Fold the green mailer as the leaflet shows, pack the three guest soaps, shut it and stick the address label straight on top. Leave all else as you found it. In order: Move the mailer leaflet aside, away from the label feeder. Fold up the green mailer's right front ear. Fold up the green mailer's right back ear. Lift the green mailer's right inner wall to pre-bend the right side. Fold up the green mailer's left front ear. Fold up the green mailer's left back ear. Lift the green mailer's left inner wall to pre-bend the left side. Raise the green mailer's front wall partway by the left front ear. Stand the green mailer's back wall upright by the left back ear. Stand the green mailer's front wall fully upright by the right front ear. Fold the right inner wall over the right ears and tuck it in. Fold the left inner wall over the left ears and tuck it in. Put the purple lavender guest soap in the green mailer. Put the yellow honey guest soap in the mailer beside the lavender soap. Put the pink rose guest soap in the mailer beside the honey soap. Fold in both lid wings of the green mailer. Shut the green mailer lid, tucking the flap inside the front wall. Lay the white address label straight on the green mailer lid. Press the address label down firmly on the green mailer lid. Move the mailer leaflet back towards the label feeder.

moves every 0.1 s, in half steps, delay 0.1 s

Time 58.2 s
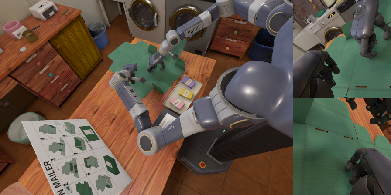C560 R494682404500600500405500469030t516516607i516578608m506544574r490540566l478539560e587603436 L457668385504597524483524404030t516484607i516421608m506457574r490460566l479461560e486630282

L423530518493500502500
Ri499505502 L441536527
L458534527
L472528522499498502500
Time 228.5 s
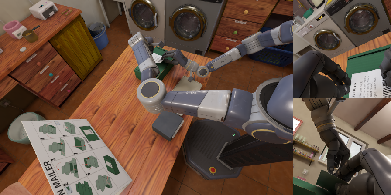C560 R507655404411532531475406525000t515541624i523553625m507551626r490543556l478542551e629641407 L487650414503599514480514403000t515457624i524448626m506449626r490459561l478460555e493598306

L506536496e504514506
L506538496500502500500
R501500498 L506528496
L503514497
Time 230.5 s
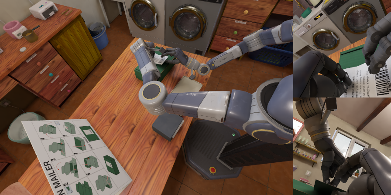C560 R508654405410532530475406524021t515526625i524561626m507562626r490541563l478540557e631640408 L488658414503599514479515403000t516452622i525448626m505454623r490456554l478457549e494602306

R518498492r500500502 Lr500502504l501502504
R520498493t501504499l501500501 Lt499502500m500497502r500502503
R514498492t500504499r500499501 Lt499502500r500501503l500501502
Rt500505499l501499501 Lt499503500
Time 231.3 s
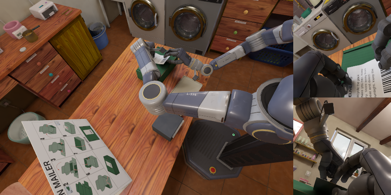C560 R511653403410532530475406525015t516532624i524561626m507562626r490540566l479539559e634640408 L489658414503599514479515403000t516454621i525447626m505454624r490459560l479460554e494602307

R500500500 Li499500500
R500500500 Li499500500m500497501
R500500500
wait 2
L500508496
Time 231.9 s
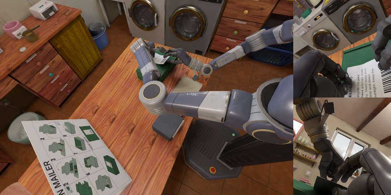C560 R511654403410532530475406525015t516532624i524561626m507562626r490540566l479539559e633640408 L489658414503599514479515403000t516454621i525447626m504452624r490458560l479460555e494602307

R503502499
R505502498 L500510496
R507500498
R508500497
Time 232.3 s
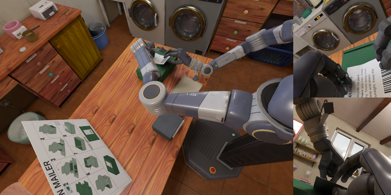C560 R512654403410532529475406525015t516532624i524561626m507562626r490540566l479539559e634640408 L489658414503599515479515403000t516454621i525447626m504452624r490458560l479460555e494602306

R508500497
R510500495
R510500495
hold
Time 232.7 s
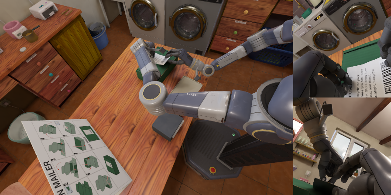C560 R514654402410532530475406524015t516532624i524561626m507562626r490540566l479539559e635640408 L489658414503599515479515403000t516454621i525447626m504452624r490458560l479460555e494602306

R503498499
hold
hold
R521496495497500490500
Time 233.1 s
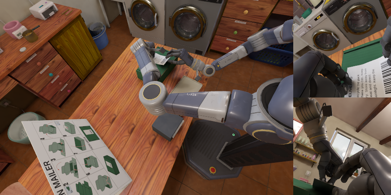C560 R514654402410532530475406525015t516532624i524561626m507562626r490540566l479539559e636640408 L489658414503599515479515403000t516454621i525447626m504452624r490458560l479460555e494602306

R546488492494500483500 L502510494i499501499
R563476498493500480500 L514510486
R569468505493500478500 L530510477
R568468507495500479500 L542508469497500501500
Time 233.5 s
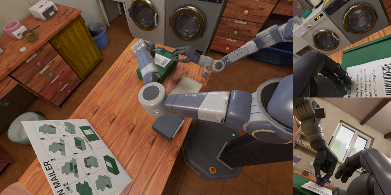C560 R527650402416546528462412529015t516532624i524561626m507562626r490540566l479539559e650634410 L491658412503599515479515403000t516454621i525447625m504452624r490458560l479460555e493602304

R561472504494500481500 L546508464e487490472
R538482502 L548510465e488486474
L547510467
R500500500500500500500 L545510466498500499500
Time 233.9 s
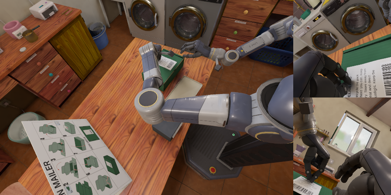C560 R535647403420554527454417531015t516532624i524561626m507562626r490540566l479539559e659628412 L500658406502599515479515403000t516454621i525447625m504452624r490458560l479460555e490599297

L544510468
R500498500 L544510468496498499500
L541510471e495484490
L525510480e498492495
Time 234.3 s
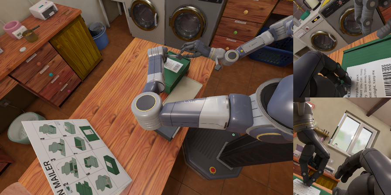C560 R535647403420554527454417531015t516532624i524561626m507562626r490540566l479539559e659628412 L508658400502599515481515403000t516454621i525446626m504451624r490458560l479460555e488595292

L512510490i499503500
hold
hold
R501502485500504494500 L495510502
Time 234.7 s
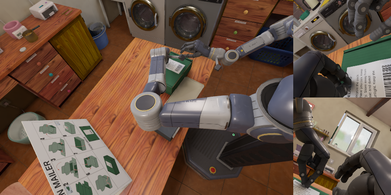C560 R535647403420554527454417531015t516532624i524561626m507562626r490540566l479539559e659628412 L509658400502599515481515403000t516455621i524447626m504451625r490458560l479460555e488595292

R501506470501508487500 L483510511
R502508462500508483500 L466510521i500501499
R500510461501510481500 L458510527e509518527
R499510463501510481500 L455510528e509512527
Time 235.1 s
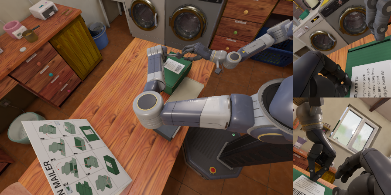C560 R536649396429563532447422534015t516532624i524561626m507562626r490540566l479539559e655633409 L504658404503599514480515403000t515455622i525449625m504451625r490458560l479460555e489598296

R499510463501510481500 L458510527e510512525
R501508464500508483500 L464510521i499500500e509512527
R501506468501508485500 L475508516
R503502482 L488496508
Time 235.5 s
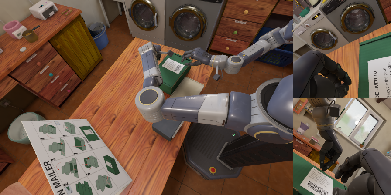C560 R536651389440571536440430538014t516532624i524561626m507562626r490540566l479539559e648640405 L496660409503599513480514403000t515455621i524448625m504451625r490458560l479460555e491600301

R504500491501502498500 L498496499
R503498497
hold
hold
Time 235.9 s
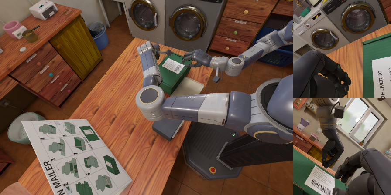C560 R536651388441572537439430538014t516532624i524561626m507562626r490540566l479539559e648641404 L496659409503599514481514403000t515455621i524448625m504451625r490458560l479460555e491600301

Lm501500500
hold
L500498500
hold
Li500502499
hold
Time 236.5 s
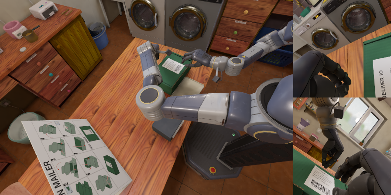C560 R536651388441572537439430538014t516532624i524561626m507562626r490540566l479539559e648641404 L495659410503599514481514403000t516455621i525448625m505451625r490458560l479460555e491600301

Lm499500500
R511502487501500498500 L507492494
R532506467499500497500 L515480489
R542518452497502497500 L524476481i499502500
R540534447496504494500e488506498 L533484474
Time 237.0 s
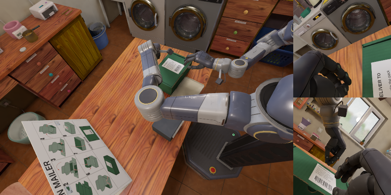C560 R541653382442573537439432539014t516532624i524561626m507562626r490540566l479539559e648641404 L498656408503599514481514403000t515455621i525448625m504451625r490458560l479460555e490598299

R521552457496502494500e471506504 L536492473
R495566474498500495500e470508499 L532496478i499502499
R477562493498500495500 L522498487m501500500
R472542506 L509498493
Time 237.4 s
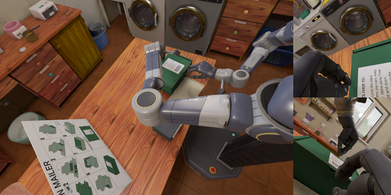C560 R542666376445576535436435541014t516532624i524561626m507562626r490540566l479539559e643643403 L504655403503599514481514403000t515455622i524448625m504451625r490458560l479460555e489595295

R473522515
R473508520m499500500
R471500521
R471500521
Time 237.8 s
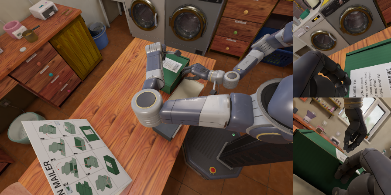C560 R535669380446576535436435542013t516532624i524561626m506560625r490540566l479539559e642644401 L505655403503599514481514403000t516455622i524448625m505451625r490458560l479460555e489595295

R479498516m500502500 L503508499
R491498507 L503520497e502508501
Rm501503501 L509522493e501504498
L520512486
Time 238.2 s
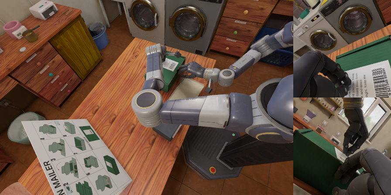C560 R532669383446576535436435542014t516532624i524561626m506561625r490540566l479539559e641645401 L505658403503599514481514403000t516455622i524448625m505451624r490458560l479460555e489596295

L527506480
Rm500503501 L530506477m499499501
Rm500502500 L531506475
L531506475
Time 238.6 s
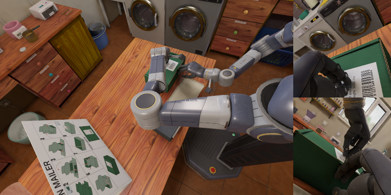C560 R532669383446576535436435542014t516532624i524561626m506562625r490540566l479539559e641645401 L511658399502599514481515403000t515456622i524448625m504451624r490458560l479460555e488594292

L531506475m500499501e496488488
L531506475
Rm500502501 L533506476
L533506476
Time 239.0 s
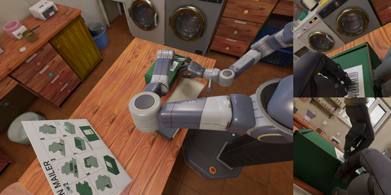C560 R532669383446576535436435542014t516532624i524561626m506562625r490540566l479539559e641645401 L517658394502599514480514403000t515455622i524448625m504451624r490458560l479460555e487592290

L531506475
L528506477
L524504481e500498496
hold
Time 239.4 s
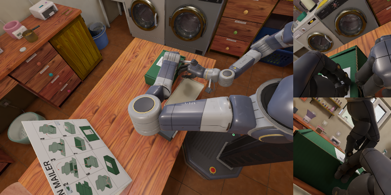C560 R532669383446576535436435542014t516532624i524561626m506562625r490540566l479539559e641645401 L523659390502599514480514403000t515455622i524448625m504451625r490458560l479460555e487591288

hold
hold
Rt499492500i500508500m500511501 L502476494t500503501i500499500m500497501r500500501
R504498500t499483500i500517500m499520500 L499448487t500514502i502489501m500487502r500500502l500500502
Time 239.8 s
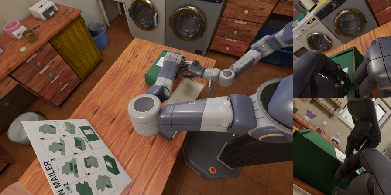C560 R532669383446576535436435542018t515531624i524563626m506564625r490540566l479539559e641645401 L523657390503599514480514403000t515456622i524448625m504450625r490458561l479460555e487590287

R524484494t500483500i500517500m499524499 L486432465t500527502i502481501m500475502r500501505l500501504e494456455
R543466493t500488500m499521498e509490510 L475430441t500527501i501479500m501476500l500501504e497452430
R550450515m500505500e531466536 L470432427i499485499m501483499e503458413
R549438540m501495501 L469432424t500507500i498492499m501493499e510468412
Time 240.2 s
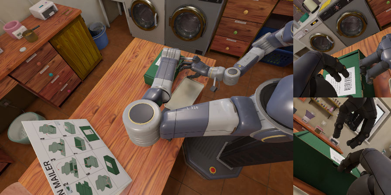C560 R540662383446576535436435542055t515514625i524580626m505589624r490540566l479539559e645641405 L518642378503599514481514403044t515484624i525426626m505424626r490459565l479461559e487580273

R547434556m501492501 L468434426
R544436559 L470438428
R539440554 L472444434t500499500
R534448545 L475450441m501500500e524492436
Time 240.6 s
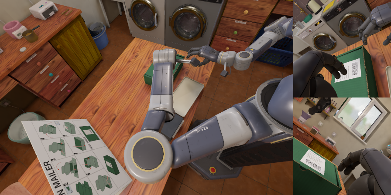C560 R549648396446576535436436542053t515513625i524580626m506581625r490540566l479539559e657626415 L511628363502599514481514403048t515485624i524423625m505422626r490459565l479461559e491577254

R527458536 L482458452t500499501
R520468527 L486470465
R511482515 L492484482
hold
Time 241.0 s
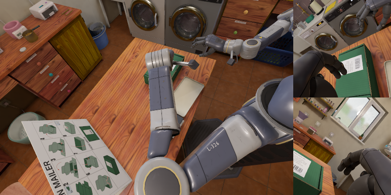C560 R553641402446576535436435542053t515513625i524580626m506581625r490540566l479539559e664617417 L508622355503599514481514403047t515484625i524423625m506422626r490459565l479461559e495576246

hold
hold
hold
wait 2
R503500499
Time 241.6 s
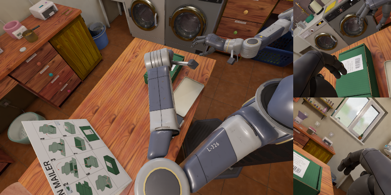C560 R553641402446576535436435542053t515513625i524580626m506581625r490540566l479539559e664617417 L508622355503599514481514403047t515484625i524423625m506422626r490459565l479461559e495576246

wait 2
R503498499 B500501500
B502509500
B506523500
B510538500
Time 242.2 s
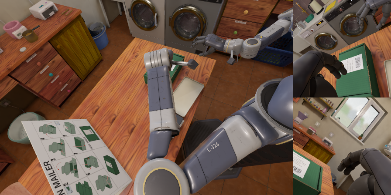C560 R551641400445576535436435542053t515513625i524580626m506581625r490540566l479539559e661617414 L505621354502599513480513403047t515484625i524423625m506422626r490459566l479461559e491576243

B513546500
B513548500
B511542500
B508529500
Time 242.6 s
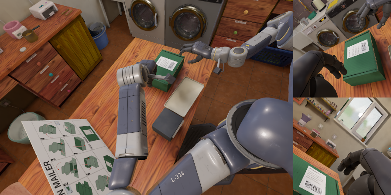C560 R531641387446577535436436541053t515513625i524580626m506581625r490540566l479539559e643617403 L485622340503599514481514403047t515484625i524423625m506422626r490459566l479461559e474576232

B503512500
hold
hold
hold
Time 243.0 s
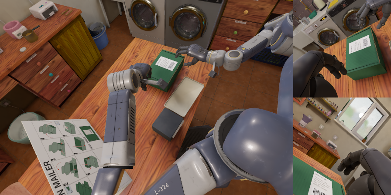C560 R531641387446576535436435542053t515513625i524580626m506581625r490540566l479539559e642616401 L485621340502599513480514403047t515484625i524423625m506422626r490459566l479461559e471576231

hold
L492502493
hold
hold
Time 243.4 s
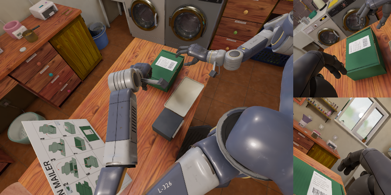C560 R530641386446576535436435542053t515513625i524580626m506581625r490540566l479539559e641617401 L484622339503599514481514403047t515484625i524423625m506422626r490459566l479461559e471576230

hold
hold
hold
Lt500502500i500496501m500499500r500500501
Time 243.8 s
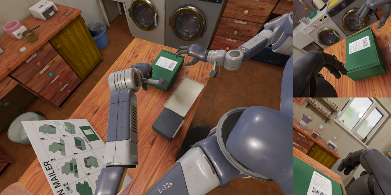C560 R530641386446576535436435542053t515513625i524580626m506581625r490540566l479539559e641617401 L484622339503599514481514403047t515484625i524423625m506422626r490459566l479461559e471576230

Lt500510501i499487502m500492501r500502511l501501504
Lt500520500i498482501m499482501r498493536l501501523
Lt500524498i497478498m498477500r495460553l497479545
Lt500518497i498485497m498480498r496436542l491445541
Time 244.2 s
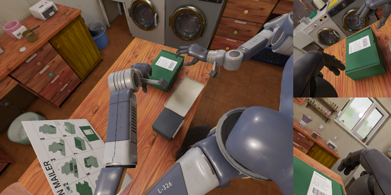C560 R530641386446576535436435542053t515513625i524580626m506581625r490540566l479539559e641617401 L484622339503599514481514403084t515503625i522403627m505405627r488452604l479461586e471576230

Li499491498r498443518l492441520
Lr502474501l495458498
Lr502490498l500483494
Ll501492496
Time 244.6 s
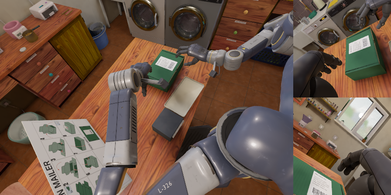C560 R530641386446576535436435542053t515513625i524580626m506581625r490540566l479539559e641617401 L484622339503599514481514403096t515512623i521395624m504394625r487397622l471400605e471576230

L498494495501496498500t500488501i500509501m500507500r500503499l501506503
L484476481502486494500t500482501i500516501m500513500r500511500l501509504
L471460470502478490500t500484501i500514500m500513500r500511500l501510504
L463450462503472486500t500486500i500512500m500513500r500511500l500509503
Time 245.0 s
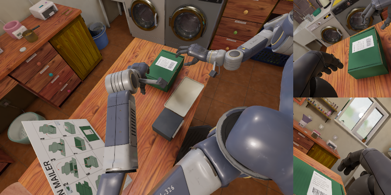C560 R530641386446576535436435542053t515513625i524580626m506581625r490540566l479539559e641617401 L481617336505599515490515402074t515496624i521409625m504405625r488405622l473407608e474576225

L458446458504468484500t500488500i500513500m500513500r500511500l500510502e532484455
L456444458504468484500t500495500i500506500m500512500r500511500l500508501e534480455
L458446458504468484500t500496500i500505500m500505500r500511500l500505500e534480462
L458448458504468484500t500497500i500503500m500505500r500505500l500504500e534480466
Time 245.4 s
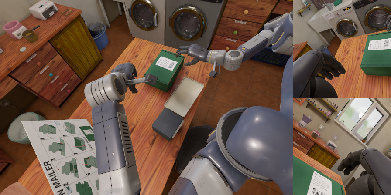C560 R530641386446576535436435542053t515513625i524580626m506581625r490540566l479539559e641617401 L471605327513597521517518403053t515487624i521419625m504419625r488418622l473417609e481572216

L458454458504468484500i500502500m499500500r500504500
L460466459504468484500t500501500r500501500l500501500
L460478459504468484500t500496500i500503500m500501500
L458488458503466486500t499500500i500501500m500501500e531488475
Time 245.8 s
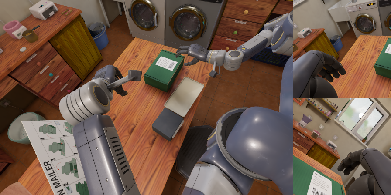C560 R530641386446576535436435542053t515513625i524580626m506581625r490540566l479539559e641617401 L462598318519594527542518411049t515485624i521422625m504420625r488421622l472419609e489570209

L458490458503466486500t500496500i500502500e530486477
L461492457504468484500t500501500i500499500m500502500e526492482
L461492457504468484500e525492484
L460492459503468486500e525488486
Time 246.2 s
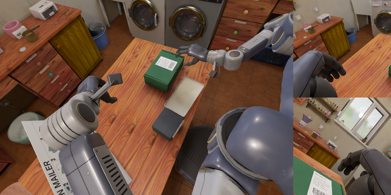C560 R530641386446576535436435542053t515513625i524580626m506581625r490540566l479539559e641617401 L452596309522591535565513425046t515483624i521423625m504422625r488421622l472419609e495568204

L460492459503468486500e515504489
L458492458504468484500e511512489
L461492457504468484500
L461490457503468486500
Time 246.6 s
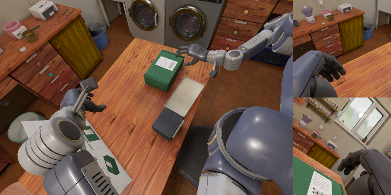C560 R530641386446576535436435542053t515513625i524580626m506581625r490540566l479539559e641617401 L443594301523587543582507444046t515484624i521422625m504422625r488421622l472419609e499568202

L460490459503468486500e508500495
L462492460504468484500e503506497
L460492459504468484500
L461490457503468486500e502494501
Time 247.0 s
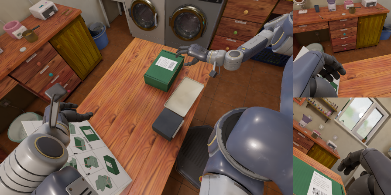C560 R530641386446576535436435542053t515513625i524580626m506581625r490540566l479539559e641617401 L433592292521583551594497466046t515484624i521422625m504422625r488421622l472419609e500568201

L463490458503466486500e501504498
L462490460504466484500
L462492460504468484500
L462492460503468486500e492500505
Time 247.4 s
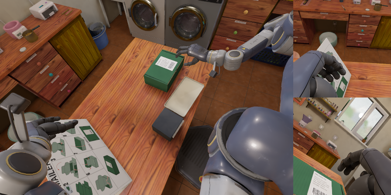C560 R530641386446576535436435542053t515513625i524580626m506581625r490540566l479539559e641617401 L424590283517579559599487490046t515484624i521422625m504422625r488421622l472419609e500567201

L462492460503468486500e489502506
L462490460504468484500e486498510
L462492460504468484500e484504509
L462498460503468486500
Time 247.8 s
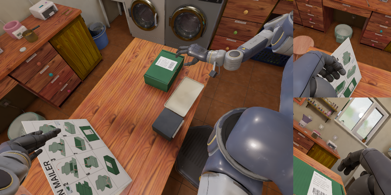C560 R530641386446576535436435542053t515513625i524580626m506581625r490540566l479539559e641617401 L415589274511576564596475514046t515484624i521422625m504422625r488421622l472419609e497568202

L462508460503468486500
L462522460504468484500
L462532460504468484500
L464536460503468486500
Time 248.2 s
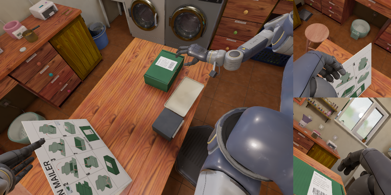C560 R530641386446576535436435542053t515513625i524580626m506581625r490540566l479539559e641617401 L405593265503573568586463535046t515484624i521422625m504422625r488421622l472419609e495568204

L464538459503466486500e485498511
L464536460503468486500e484498513
L465532463503470486500e478498517
L471528470502474488500
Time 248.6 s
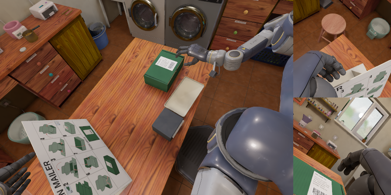C560 R530641386446576535436435542053t515513625i524580626m506581625r490540566l479539559e641617401 L396601257495571570570453553046t515484624i521422625m504422625r488421622l472419609e491568207

L481520478501480492500
L492508488
hold
hold
